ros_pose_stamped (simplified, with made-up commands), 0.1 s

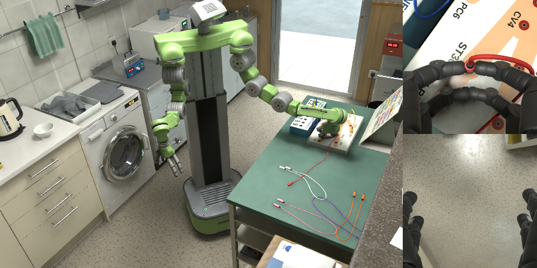R 397 -342 911, -2 3 -100, 87 48 0, 126, tips 18 -74 147, 18 74 147, -18 74 147, -18 -74 147. L 393 577 853, -50 16 -85, 30 95 0, 7, tips 19 11 130, 18 -12 130, -18 -6 132, -18 5 132. Base. Camera 1850 -468 2111, -80 17 -57, 27 96 -9
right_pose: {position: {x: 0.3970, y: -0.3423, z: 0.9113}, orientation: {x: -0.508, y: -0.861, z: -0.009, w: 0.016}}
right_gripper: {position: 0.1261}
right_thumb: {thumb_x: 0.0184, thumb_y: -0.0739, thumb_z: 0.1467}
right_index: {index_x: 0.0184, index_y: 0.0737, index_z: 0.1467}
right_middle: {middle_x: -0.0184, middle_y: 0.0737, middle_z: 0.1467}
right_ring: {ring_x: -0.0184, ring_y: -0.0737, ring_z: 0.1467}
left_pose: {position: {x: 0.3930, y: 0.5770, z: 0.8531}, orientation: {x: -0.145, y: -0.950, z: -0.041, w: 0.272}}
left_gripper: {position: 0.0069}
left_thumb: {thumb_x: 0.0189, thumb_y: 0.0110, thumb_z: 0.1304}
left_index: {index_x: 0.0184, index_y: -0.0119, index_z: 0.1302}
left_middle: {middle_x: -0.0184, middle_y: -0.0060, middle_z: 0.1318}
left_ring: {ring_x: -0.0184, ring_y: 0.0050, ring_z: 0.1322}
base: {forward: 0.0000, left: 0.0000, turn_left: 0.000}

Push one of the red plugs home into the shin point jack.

right_pose: {position: {x: 0.3973, y: -0.3420, z: 0.9113}, orientation: {x: -0.508, y: -0.861, z: -0.009, w: 0.016}}
right_thumb: {thumb_x: 0.0184, thumb_y: -0.0738, thumb_z: 0.1467}
right_index: {index_x: 0.0184, index_y: 0.0736, index_z: 0.1467}
right_middle: {middle_x: -0.0184, middle_y: 0.0736, middle_z: 0.1467}
right_ring: {ring_x: -0.0184, ring_y: -0.0736, ring_z: 0.1467}
left_pose: {position: {x: 0.3942, y: 0.5766, z: 0.8500}, orientation: {x: -0.146, y: -0.954, z: -0.040, w: 0.260}}
left_gripper: {position: 0.0000}
left_thumb: {thumb_x: 0.0189, thumb_y: 0.0060, thumb_z: 0.1274}
left_index: {index_x: 0.0184, index_y: -0.0039, index_z: 0.1262}
left_middle: {middle_x: -0.0184, middle_y: 0.0040, middle_z: 0.1258}
left_ring: {ring_x: -0.0184, ring_y: -0.0060, ring_z: 0.1252}
